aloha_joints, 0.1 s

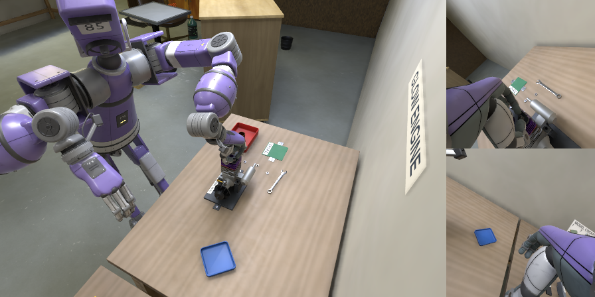R joints 121 80 -75 132 76 -83 53, 428 -273 261, 0 0 -100, 100 -1 0, 69, tips 15 5 125, 21 89 125, 4 89 126, -12 89 122. L joints 132 14 -114 91 90 -103 151, 509 95 159, 0 0 -100, -17 -99 0, 4, tips 17 -33 106, 18 -61 108, 6 -43 74, -10 -40 66. Torso joints 444. Base. Camera 876 -425 796, -46 58 -68, 79 61 -1
[2.307, 0.249, -1.997, 1.597, 1.570, -1.802, 2.644, 0.04, 0.017, -0.033, 0.106, 0.018, -0.061, 0.108, 0.006, -0.043, 0.074, -0.010, -0.040, 0.066, 2.113, 1.399, -1.313, 2.309, 1.326, -1.441, 0.921, 0.72, 0.015, 0.005, 0.125, 0.021, 0.089, 0.125, 0.004, 0.089, 0.126, -0.012, 0.089, 0.122, 0.444, 0.000, 0.000, 0.000]

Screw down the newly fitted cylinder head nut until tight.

[2.307, 0.250, -1.998, 1.599, 1.568, -1.800, 2.641, 0.03, 0.017, -0.035, 0.106, 0.018, -0.058, 0.108, 0.006, -0.043, 0.074, -0.010, -0.040, 0.066, 2.113, 1.399, -1.312, 2.309, 1.327, -1.441, 0.920, 0.72, 0.015, 0.005, 0.125, 0.021, 0.089, 0.125, 0.004, 0.089, 0.126, -0.012, 0.088, 0.122, 0.444, 0.000, 0.000, 0.000]
